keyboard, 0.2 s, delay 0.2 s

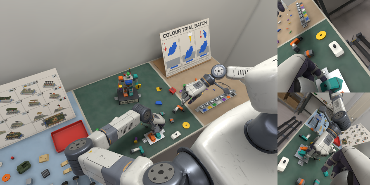R 295 808 568, -24 97 -11, -87 -26 -41, 23, tips 15 20 124, 15 73 126, 7 43 74, -10 40 66, -21 39 60. L 144 930 459, 0 98 -19, -85 -10 -52, 7, tips 15 -33 124, 15 -65 125, 6 -45 63, -10 -43 56, -22 -42 51. Base. Camera 960, 4 79 61, 100 -5 0

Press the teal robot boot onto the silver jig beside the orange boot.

R> x1 L> f6 x7
